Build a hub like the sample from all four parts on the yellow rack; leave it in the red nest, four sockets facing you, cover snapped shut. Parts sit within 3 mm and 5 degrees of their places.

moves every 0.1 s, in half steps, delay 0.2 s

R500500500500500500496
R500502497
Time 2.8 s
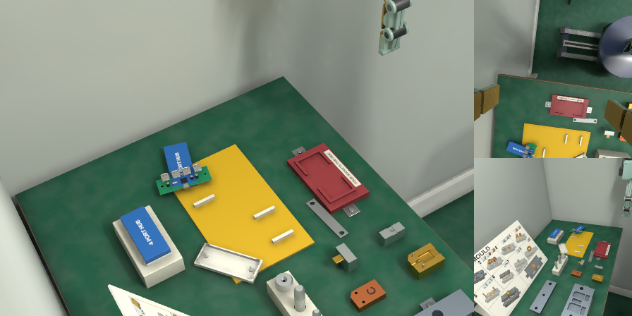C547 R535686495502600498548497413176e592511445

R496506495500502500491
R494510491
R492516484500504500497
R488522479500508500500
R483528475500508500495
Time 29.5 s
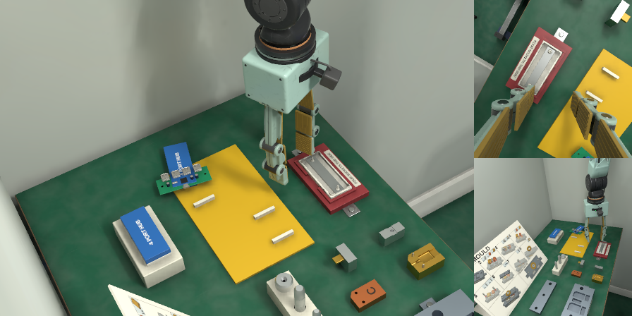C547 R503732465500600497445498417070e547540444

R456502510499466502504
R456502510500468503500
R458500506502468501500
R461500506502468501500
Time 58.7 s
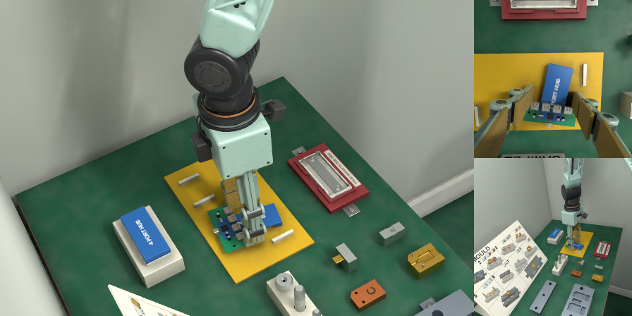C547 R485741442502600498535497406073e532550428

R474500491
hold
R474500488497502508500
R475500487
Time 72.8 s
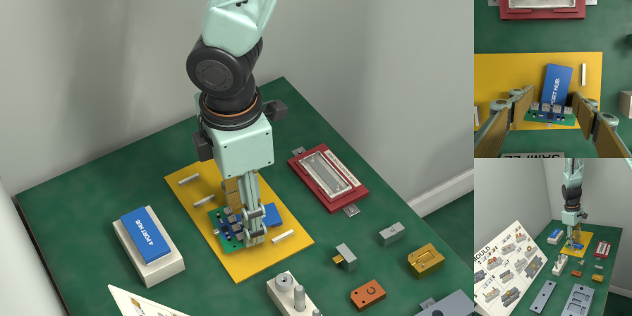C547 R486741442502600496534496406073e532549428

R470502483494504508500
R467504484
R466504485496502509500
R466502485
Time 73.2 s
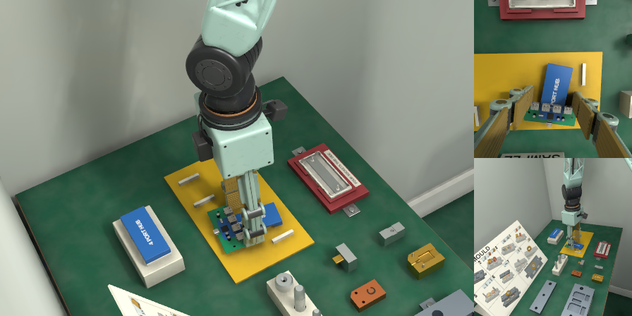C547 R486741442502600496534496406073e532550429

hold
hold
hold
hold
R465502487
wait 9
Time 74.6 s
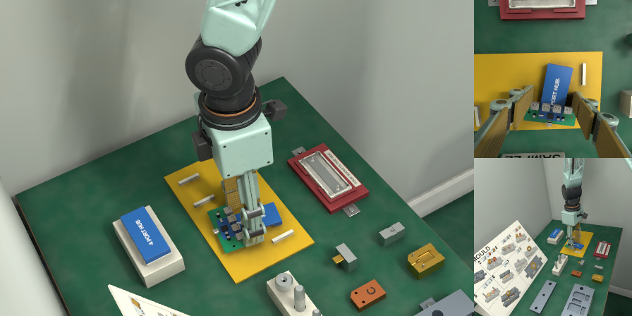C547 R485741442502600496534496406073e532550429

hold
hold
hold
hold
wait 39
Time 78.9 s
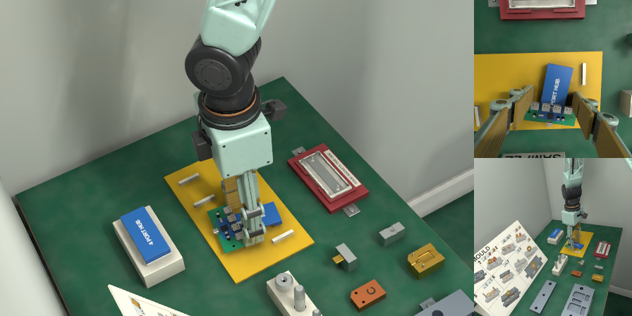C547 R485741442502600496533496406073e532550429

hold
hold
hold
hold
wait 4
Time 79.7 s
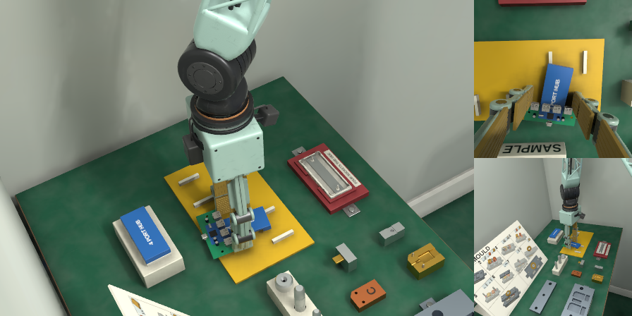C547 R481741439498600495534496406073e532550428

hold
hold
hold
hold
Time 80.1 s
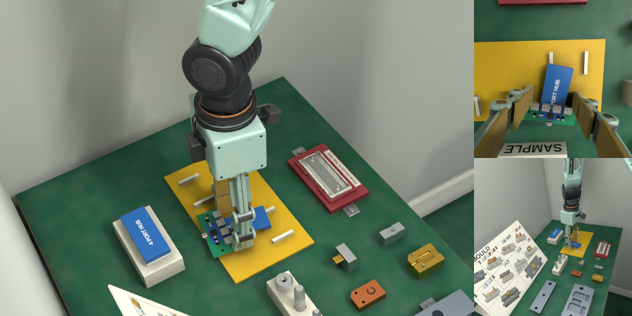C547 R481741440497600494533496406073e532550429

hold
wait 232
R503502500501498498500
R506502502
R514502505
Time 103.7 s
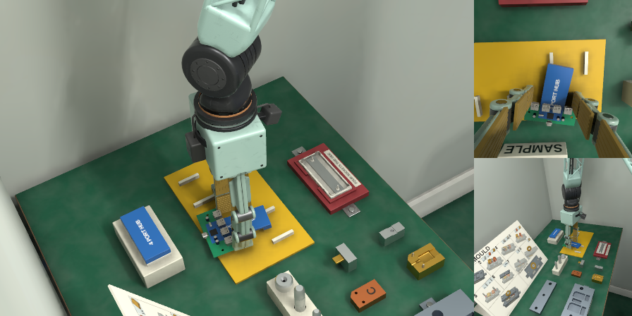C547 R481741440498600495534496406072e532550429

R517502507502498497500
R517500507504498495500
R514500508504498495500
R511500508502498497500
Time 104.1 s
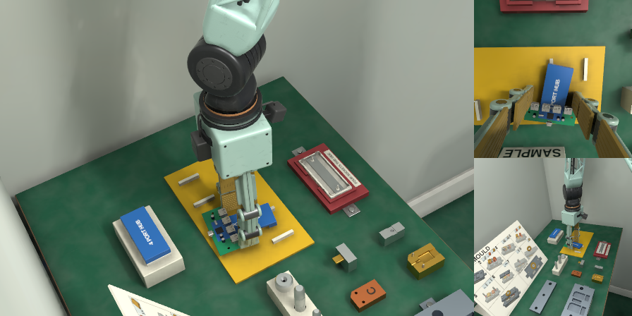C547 R484741441499600496535496406072e533549429

R508500506501498496514
R503500502502500497508
R500500500501500498500
hold
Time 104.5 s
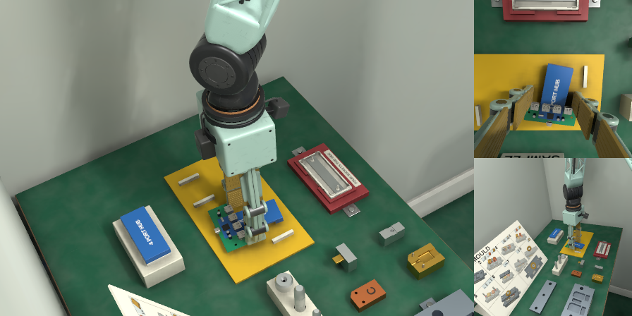C547 R486741443501600497536497407081e533549429

hold
R500498500
R502494501
R502490501
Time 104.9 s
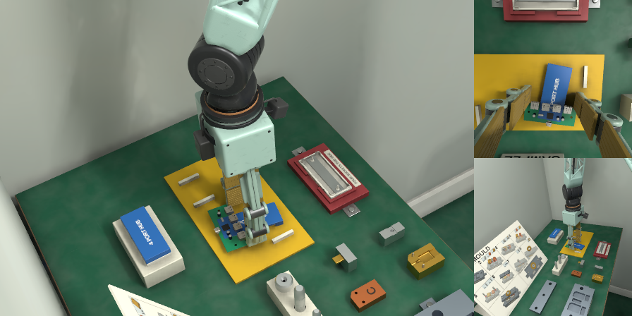C547 R486741443501600497536496407081e533549429

R502488501
R502486501
R502486501
R502490501
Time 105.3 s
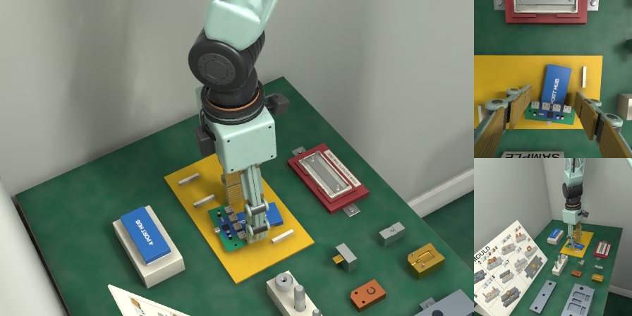C547 R486738443501600497536497407081e534547429

R500494500
hold
hold
hold
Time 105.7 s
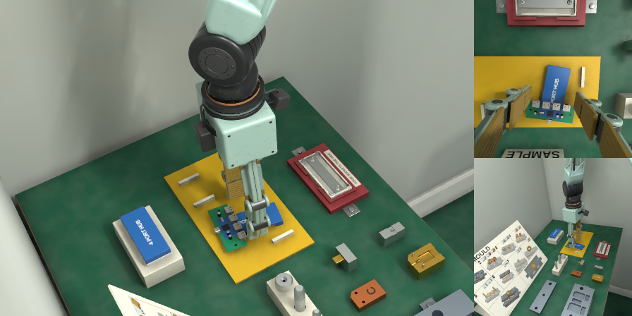C547 R487737443501600497536497407081e535546429

R500500500500500500483
R502502501500500500466
hold
R503502502500500500462
hold
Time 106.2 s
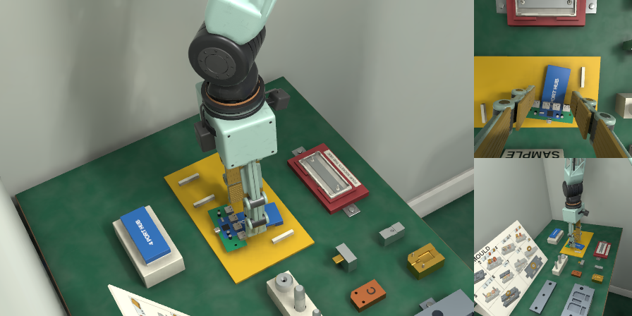C547 R487737443501600497536496407052e535546429

R502502501502500501474
R502502501
hold
R502504501
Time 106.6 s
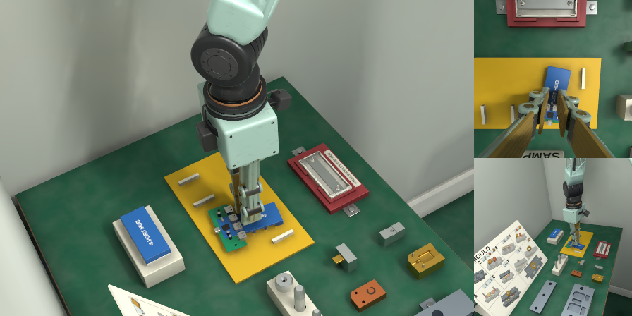C547 R487738443501600497536497407012e535546429

R502508501
R499510502
R499510502
R498508499
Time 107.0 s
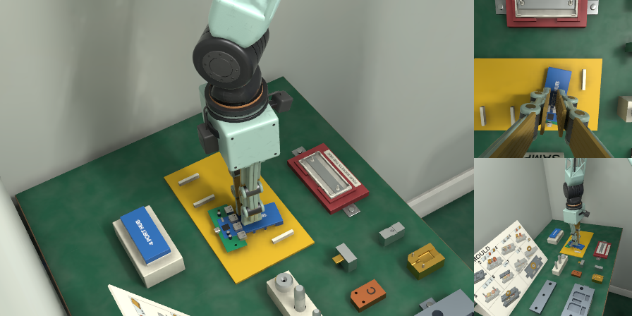C547 R487739444501600497536497407012e535547429

R497504498
R495502496
R495502496
hold
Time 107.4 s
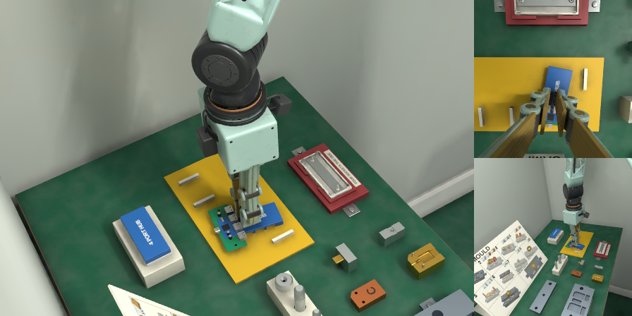C547 R487740443501600497536497407012e534548429

R500500500499500502500
R500500500
hold
hold
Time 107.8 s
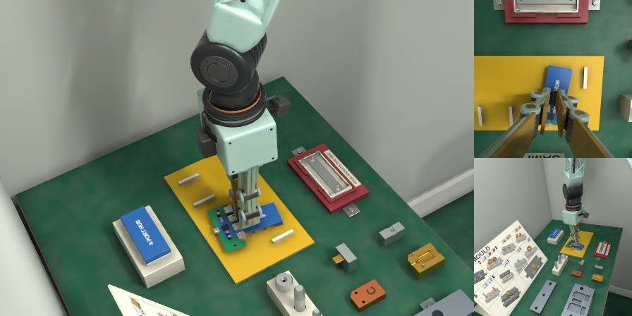C547 R486740443501600497536497407012e534548429

R500502500
R497506500
R497508500
R497510500499500502500
hold
R496510499
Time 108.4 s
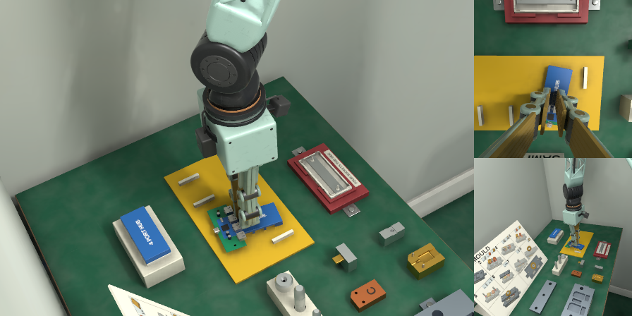C547 R486740443501600497536497407012e533548430

R494510498500498503500
R491510496499498504500
R488510496
R482510497496498505500
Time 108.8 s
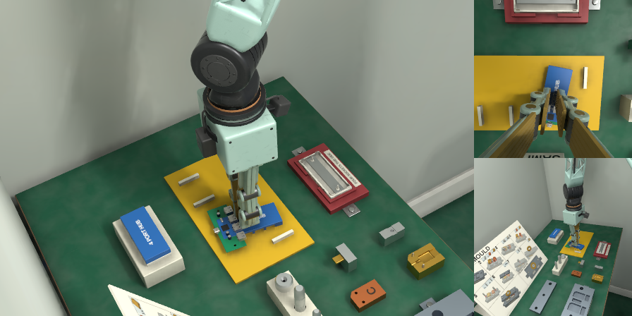C547 R486740443500600497536497407012e534548429

R478510496498498506500
R474512495
R472512494498498509500
R469512495
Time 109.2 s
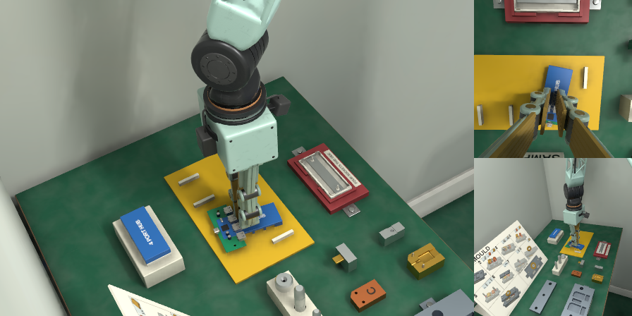C547 R486740443501600496536496407012e533548430

R468512494
R469512492497496510500
hold
hold
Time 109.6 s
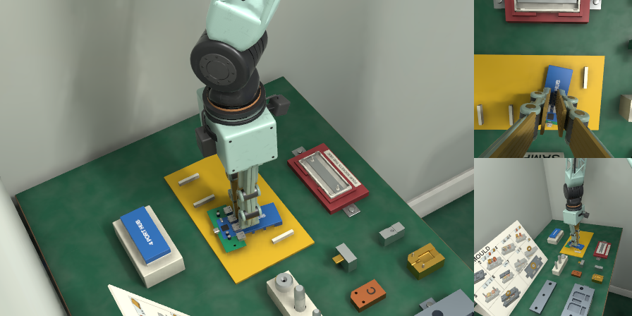C547 R486740443501600496537496407012e533548430

R469512492498498509500
hold
R467512491
hold
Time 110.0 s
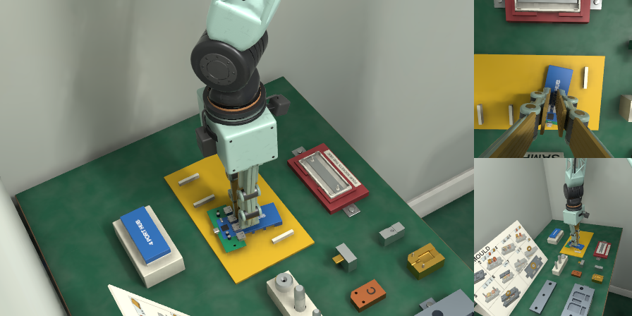C547 R486740443501600496537496407012e533548430

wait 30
R469512492
hold
hold
hold
hold
hold
hold
hold
hold
hold
hold
hold
hold
hold
hold
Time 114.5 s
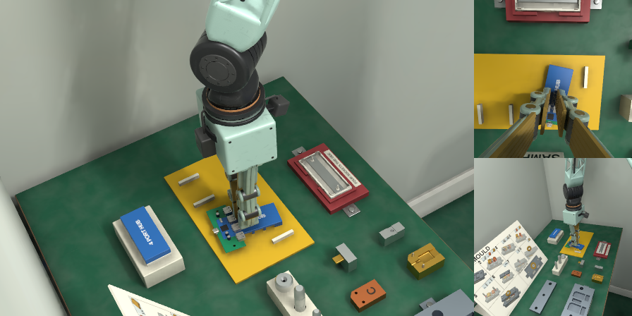C547 R486740443500600497537497407012e533548429

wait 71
R470514493
hold
R469512492
hold
hold
hold
hold
hold
hold
R470512493
hold
R470510493
R469510492
hold
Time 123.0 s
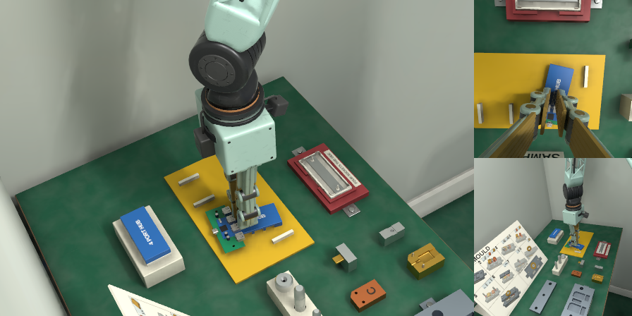C547 R486740443501600497537497407012e533549429

hold
hold
R469510492
hold
hold
hold
hold
hold
hold
hold
R469512492
hold
hold
hold
hold
hold
hold
hold
hold
hold
hold
hold
hold
hold
R469512492
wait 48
R470512490
hold
R469510492
hold
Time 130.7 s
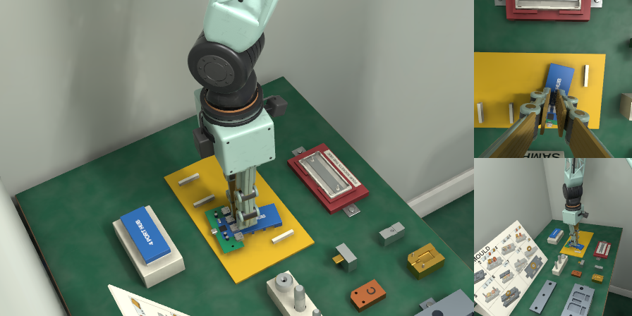C547 R485740443501600497537496407012e533549429

hold
R467510491
hold
hold
hold
R470512490
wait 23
R470512490
hold
hold
hold
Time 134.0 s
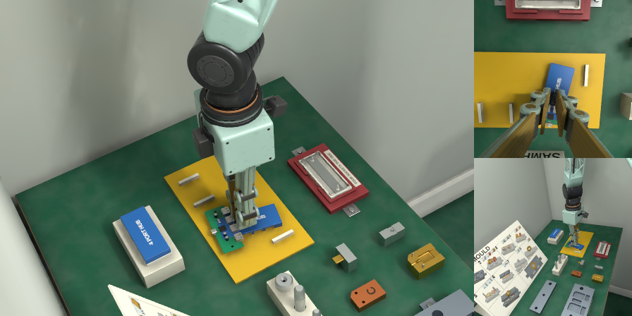C547 R485740443501600497537497407012e533549429

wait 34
R469510492
hold
R469512492
hold
hold
R470512490
hold
hold
hold
R469512492
hold
hold
hold
hold
hold
hold
hold
hold
hold
hold
hold
hold
hold
hold
hold
hold
hold
R469512492
hold
hold
hold
hold
hold
hold
hold
hold
hold
hold
hold
hold
hold
hold
hold
hold
hold
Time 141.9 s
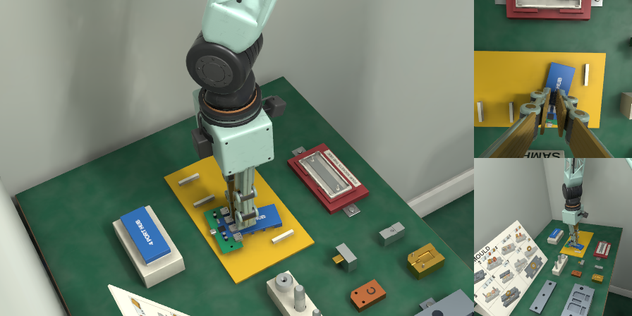C547 R485740443501600497537496407012e533549429

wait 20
R469512492
hold
hold
R470512490
hold
hold
hold
hold
hold
hold
hold
hold
hold
hold
hold
hold
hold
hold
hold
hold
R469512492
hold
R470512490
hold
R470510490
hold
R467512491
R468512489
hold
hold
hold
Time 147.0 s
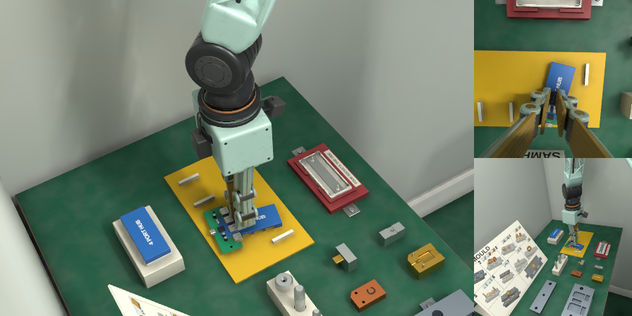C547 R485740443501600497537497407012e533549429

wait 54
R470514490
hold
R467514491
hold
R470512490
hold
R468512489
hold
hold
hold
hold
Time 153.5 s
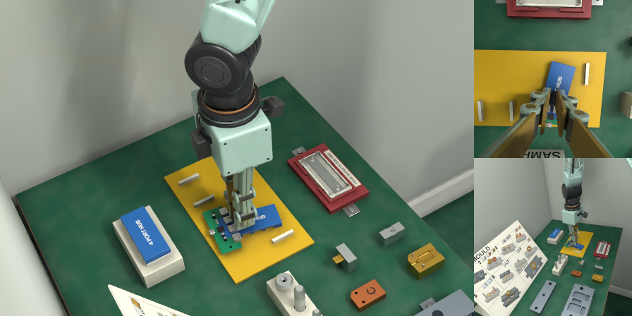C547 R484740442501600497538497407012e533549429

hold
hold
hold
hold
hold
hold
hold
hold
hold
hold
hold
hold
hold
hold
hold
hold
hold
hold
hold
hold
hold
hold
hold
hold
hold
hold
hold
hold
hold
hold
hold
hold
hold
hold
hold
hold
hold
hold
hold
hold
hold
hold
hold
hold
hold
hold
hold
hold
hold
hold
hold
hold
hold
hold
hold
hold
hold
hold
hold
hold
hold
hold
hold
hold
hold
hold
hold
hold
R472510491
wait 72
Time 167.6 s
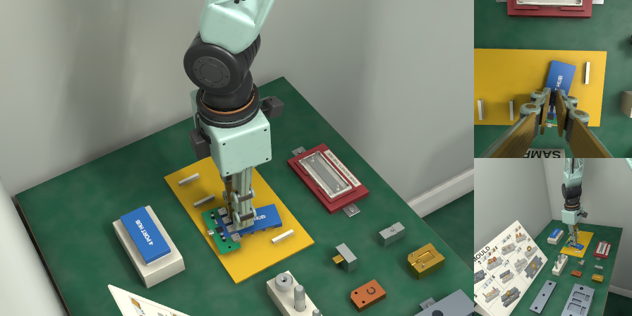C547 R484740442501600496538497407012e532549429

hold
hold
hold
hold
hold
hold
hold
hold
hold
hold
hold
hold
hold
hold
hold
hold
hold
hold
hold
R474510491
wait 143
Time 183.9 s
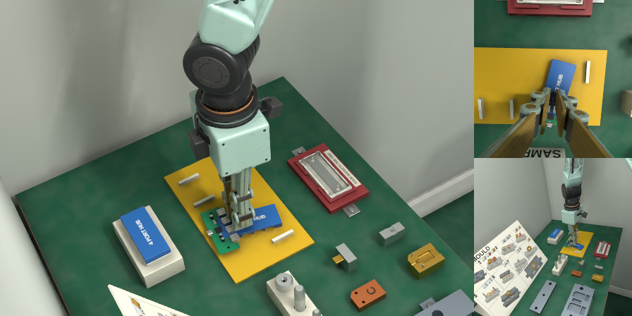C547 R483740442500600497538497407012e532549429

hold
hold
hold
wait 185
R480510493497500508500
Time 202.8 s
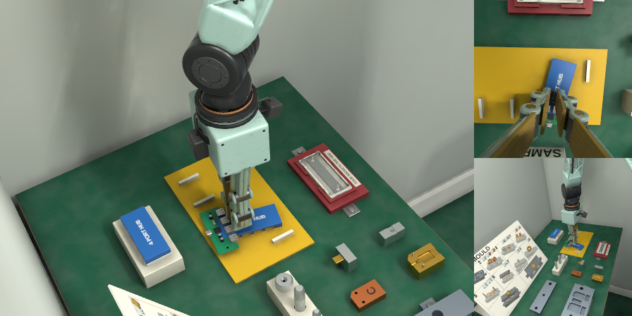C547 R483740442500600497538497407012e532549429

hold
hold
hold
hold
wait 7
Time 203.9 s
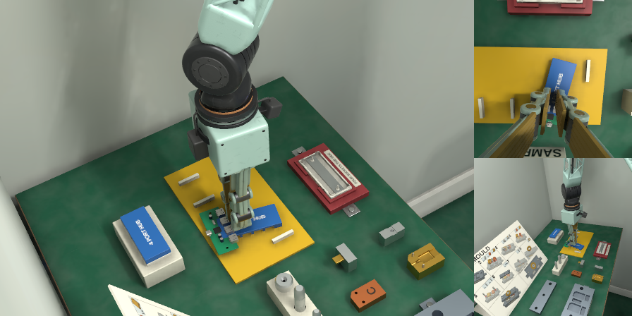C547 R483740442500600497537497407012e532549429

hold
hold
hold
hold
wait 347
